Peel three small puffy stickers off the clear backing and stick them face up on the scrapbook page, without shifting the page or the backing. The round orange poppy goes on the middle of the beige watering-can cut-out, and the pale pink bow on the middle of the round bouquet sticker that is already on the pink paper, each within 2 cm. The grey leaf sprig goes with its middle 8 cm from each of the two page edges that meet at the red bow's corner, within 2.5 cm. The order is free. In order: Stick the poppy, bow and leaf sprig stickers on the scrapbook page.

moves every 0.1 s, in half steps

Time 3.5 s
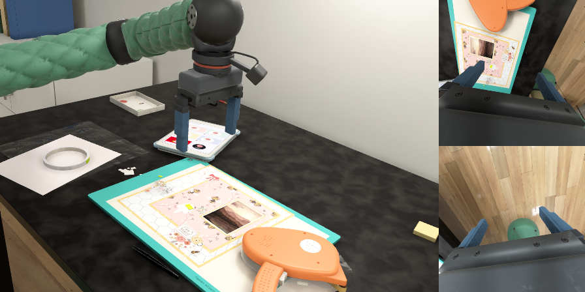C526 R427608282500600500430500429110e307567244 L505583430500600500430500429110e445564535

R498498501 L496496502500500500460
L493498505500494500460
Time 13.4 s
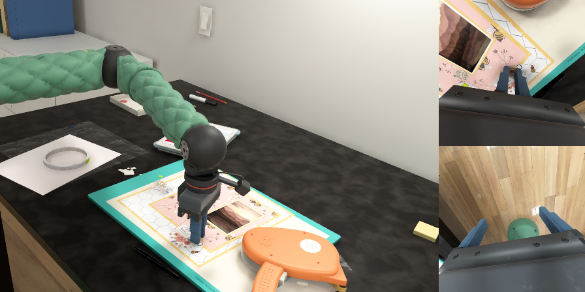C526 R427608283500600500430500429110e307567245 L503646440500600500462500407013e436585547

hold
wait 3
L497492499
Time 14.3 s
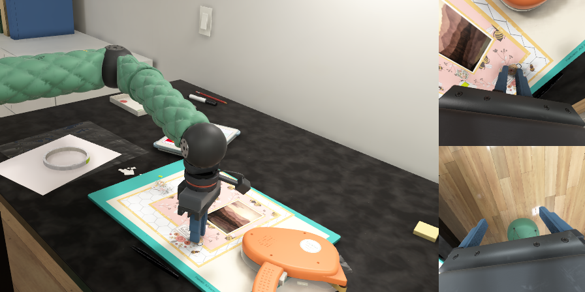C526 R427608282500600500430500429110e307567245 L503645440500600500462500407017e436585547

L497496499
hold
hold
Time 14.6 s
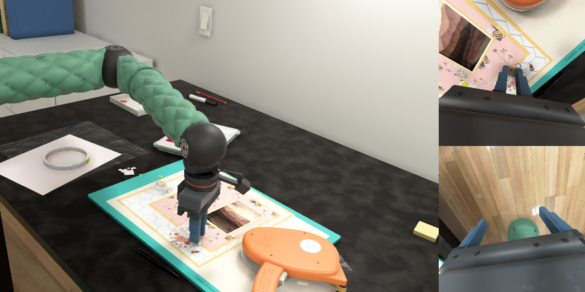C526 R427608282500600500430500429110e307567245 L503645440500600500462500407017e436585547

hold
hold
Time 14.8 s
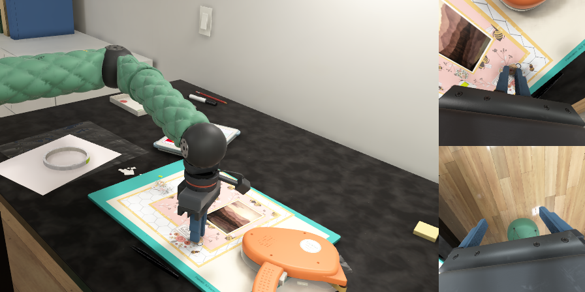C526 R427608282500600500430500429110e307567245 L503645440500600500462500407003e436585547

hold
hold
hold
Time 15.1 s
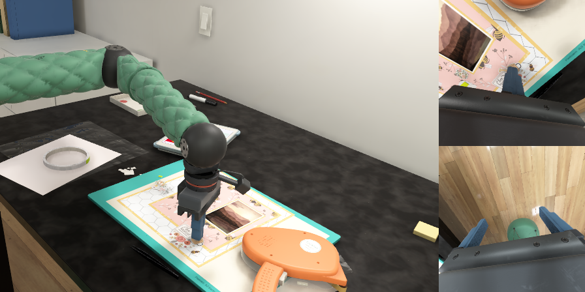C526 R427608282500600500430500429110e307567245 L503645440500600500462500407000e436585547

L498500501
L498504501
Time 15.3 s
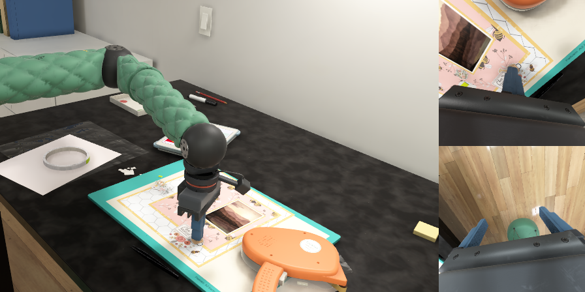C526 R427608282500600500430500429110e307567245 L503645440500600500462500407000e436585547

hold
L497500499
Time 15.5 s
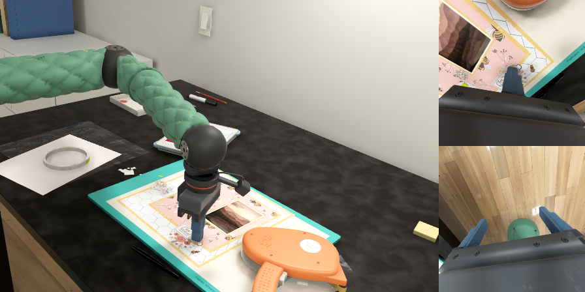C526 R427608283500600500430500429110e307567245 L503646440500600500462500407000e436585547

hold
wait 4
L494490507
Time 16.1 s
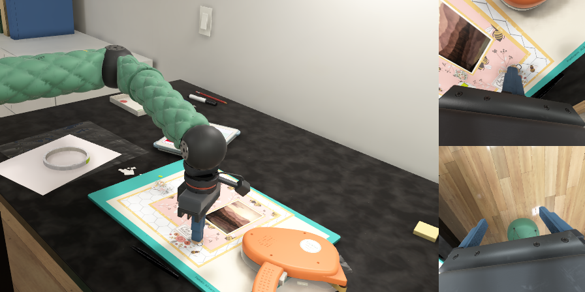C526 R427608283500600500430500429110e307567245 L503646440500600500462500407000e436585547

L491480515499500498540
L482472535499500498540
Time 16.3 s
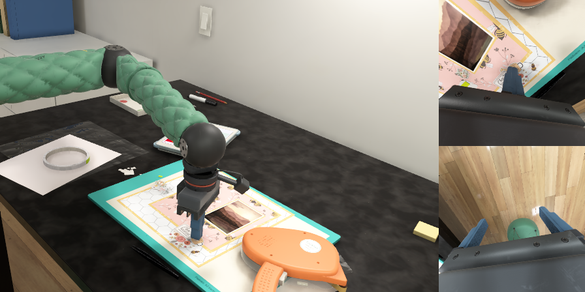C526 R427608282500600500430500429110e307567245 L503644441500600500462500407000e435585548

L473472556500500500540
L463476580500500500527e446518548
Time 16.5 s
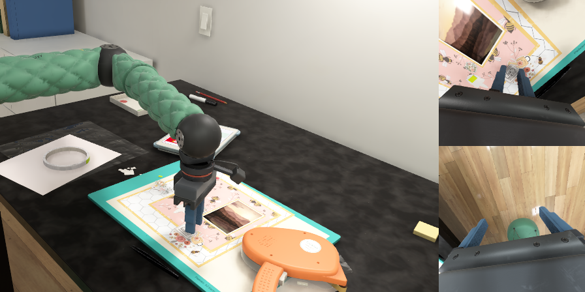C526 R427608282500600500430500429110e307567245 L501642445500600500462500407025e430586553

L458482593e433524558
L454486603e422526562
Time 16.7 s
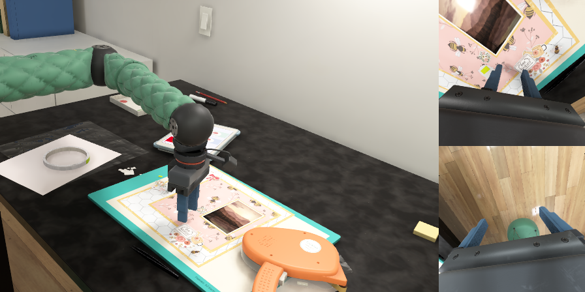C526 R427608283500600500430500429110e307567245 L496640457501600500462500407041e422589560

L454492599e421526556
L455498596
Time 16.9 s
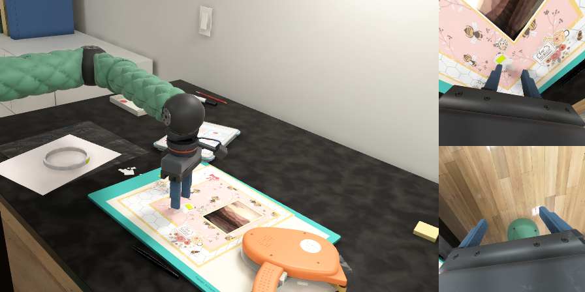C526 R427608283500600500430500429110e307567244 L491640467501600500462500407041e412592567

L459500590
L465506577
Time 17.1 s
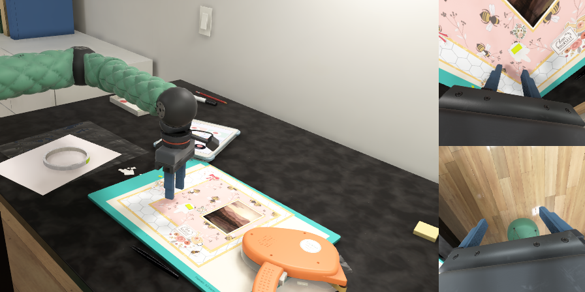C526 R427608283500600500430500429110e307567244 L487640476501600500462500407041e404594572

R497498499 L471508562e449514528
L481508538
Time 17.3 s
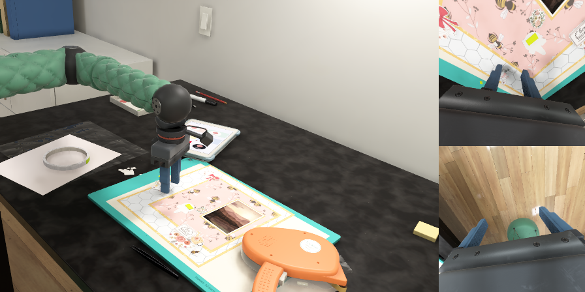C526 R427608283500600500430500429110e307567244 L484641482501600500462500407041e397596575

L488510522
L495504509
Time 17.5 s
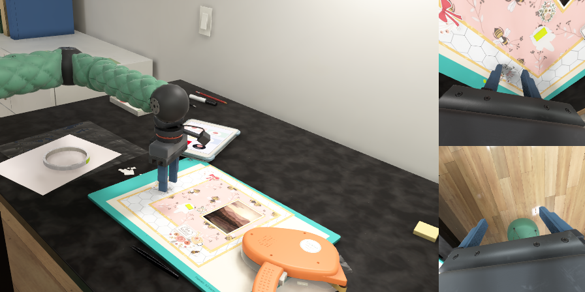C526 R427608282500600500430500429110e307567245 L483642485500600500462500407041e394596576

L497500503
hold
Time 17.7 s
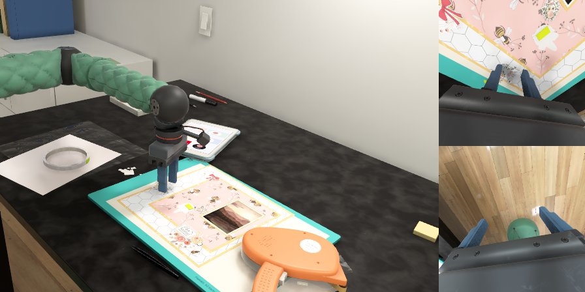C526 R427608282500600500430500429110e307567245 L482643486500600500462500407041e394596576

hold
L498504501
L500510500500498500500
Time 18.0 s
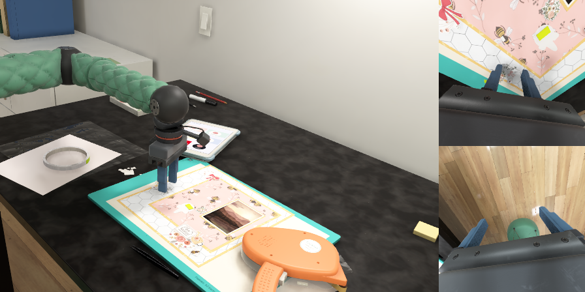C526 R427608283500600500430500429110e307567244 L482643486500600500462500407041e394596577

L499510498
L499508498
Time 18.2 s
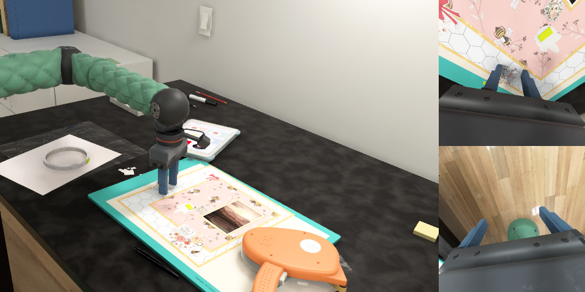C526 R427608282500600500430500429110e307567244 L483645486500600500463500407041e394596576

L498506501
L498504501
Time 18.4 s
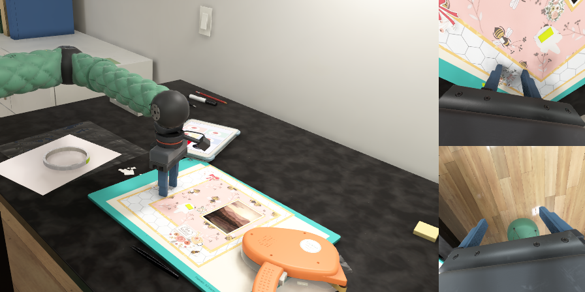C526 R427608282500600500430500429110e307567244 L483646486500600500463500407041e394596576

hold
hold
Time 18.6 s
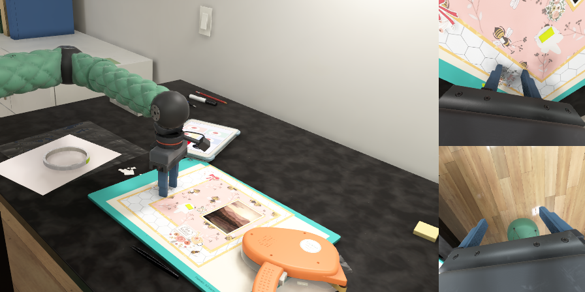C526 R427608282500600500430500429110e307567244 L483646486500600500463500407041e394596576

R498498501 L497498499500500500495
hold
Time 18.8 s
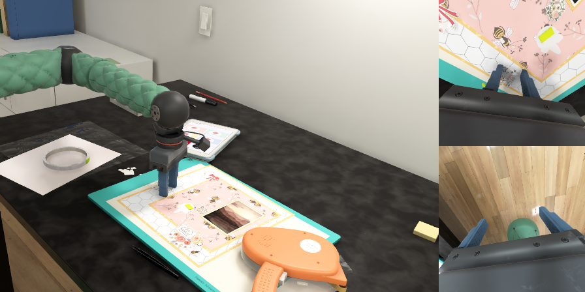C526 R427608282500600500430500429110e307567245 L483646486500600500463500407037e394596576

hold
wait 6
L498498501498500494500
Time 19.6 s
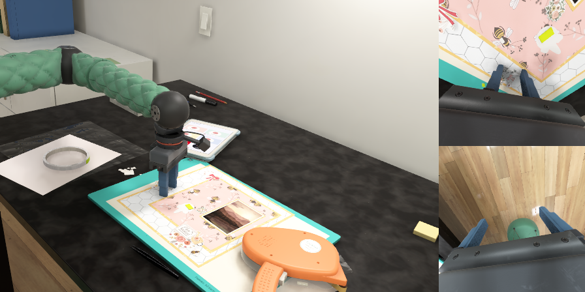C526 R427608282500600500430500429110e307567245 L483646486500600500463500407037e394596576

L498496501495500489500
L496496502494500485500e480514508
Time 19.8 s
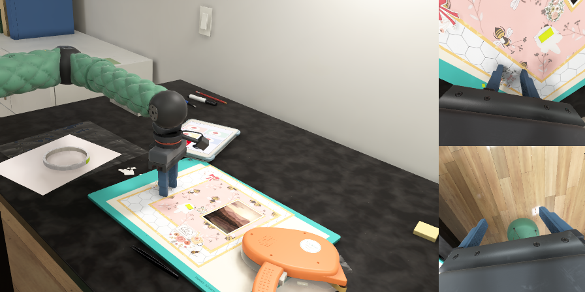C526 R427608282500600500430500429110e307567245 L483646486504600499463500407037e392596577

L497496499493500483500
L497496499495500489500
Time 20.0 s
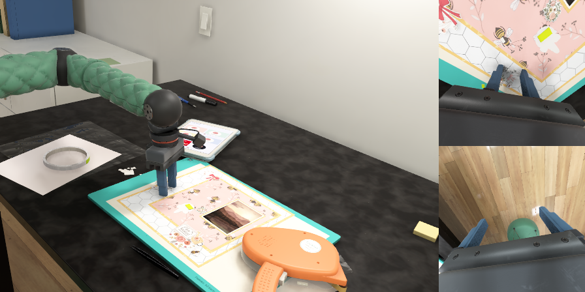C526 R427608282500600500430500429110e307567245 L483646486509599496463500407037e389598578

L497494499
L497492499502500504500
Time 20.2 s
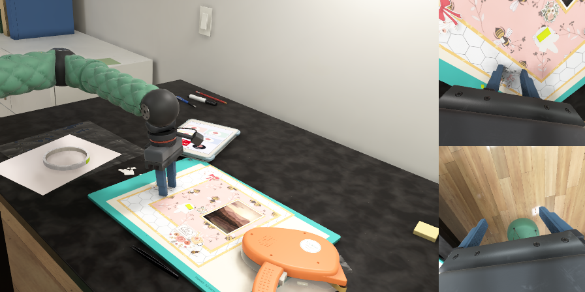C526 R427608282500600500430500429110e307567245 L483646486511599496463500407037e388598579

L497488499505500511500
L498486501506502515500
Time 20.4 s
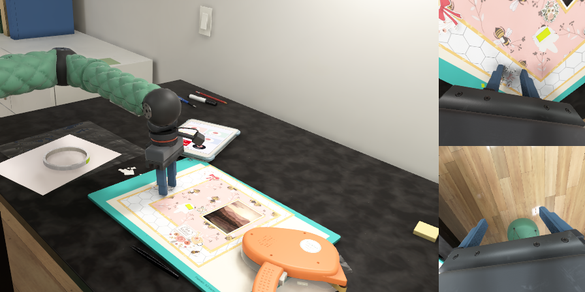C526 R427608282500600500430500429110e307567245 L483645486507600497463500407037e390597578

L498486501506500515500
L498490501504500509500
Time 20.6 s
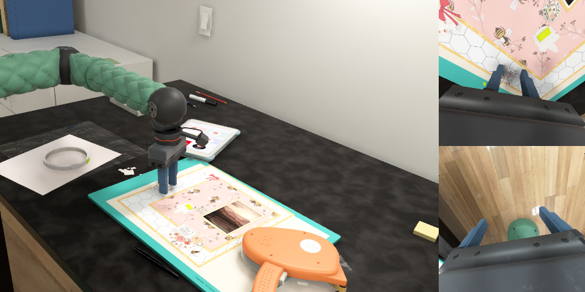C526 R427608282500600500430500429110e307567245 L483644486503600499463500407037e393596577

hold
hold
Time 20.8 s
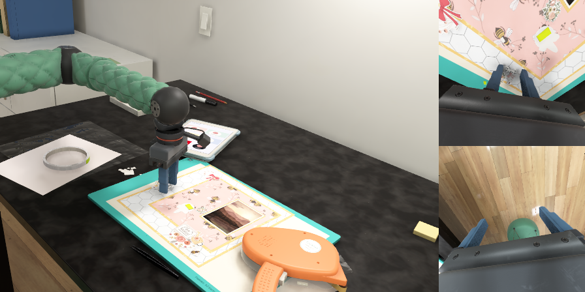C526 R427608283500600500430500429110e307567245 L483644486500600500463500407037e394596577

hold
L503492501
